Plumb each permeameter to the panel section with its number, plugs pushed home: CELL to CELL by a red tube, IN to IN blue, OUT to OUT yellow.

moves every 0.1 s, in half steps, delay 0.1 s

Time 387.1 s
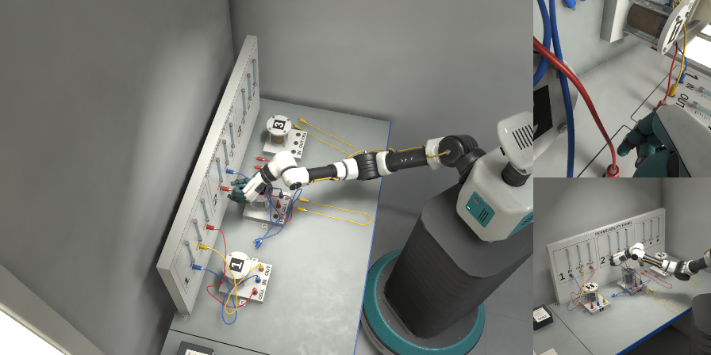C558 R464894483413537531479529407017t516524625i515570626m507543571r490540563l478540557e586885501

Rm500501502r500500502
hold
R504496500t500504499i500496499l501499501
R504498503t501508498i501491498m500500498r500500498l501500499
Rt500511500i500489500m499500500r500499500l501500501
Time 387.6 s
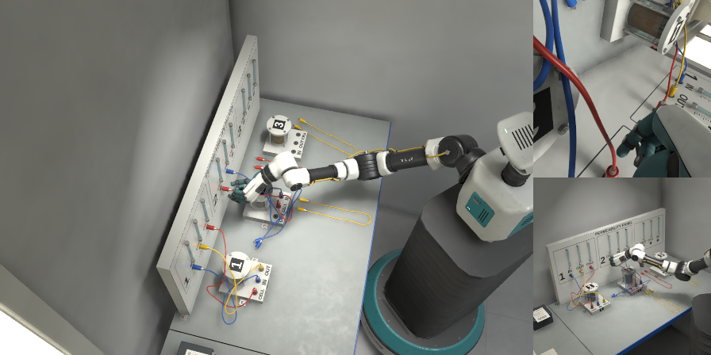C558 R464895483412537531479529407014t515526624i515567625m507544574r490540566l478539559e586885502

Rt500501500i500499500r500499500
Rt500504499i500496499m500500499r500500499l500500499
Rt499502500i500496500m500500501r500501500l500500501
Rt500502501i500498501
Rt500501501i500498501r500500501l500500501
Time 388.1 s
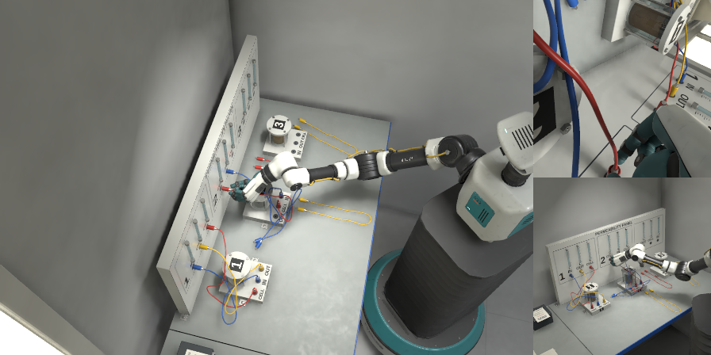C558 R464895483412537531479529407002t515534624i516558625m506544573r490540565l479539559e587885502

Rt500503500
Ri501495499m500500499
Ri500499500m500500499
Rt500503499i500496499
R500496500t501507498i501492497m500500497r500500497l500500497
R497492499l501500497
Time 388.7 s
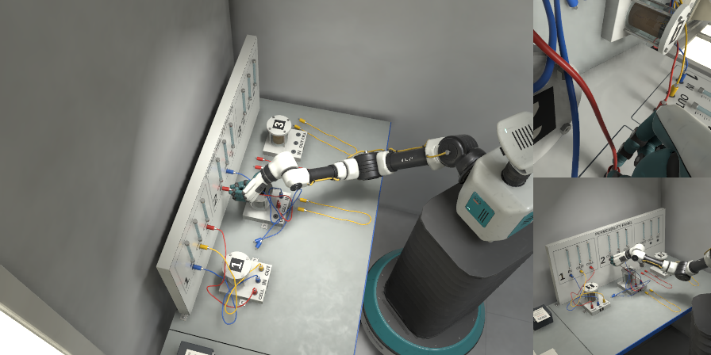C558 R464895483412537531479529407000t515536624i516556625m506544574r490540566l479539560e586885502

R493492499m500500497r500500497
R491492500t500507498m500500497r500500497l501501498
R490494503m500500497l501500498
R488494503t500507498m500500497r500500497l500500498
R485494505m500500497r500500497l500500498
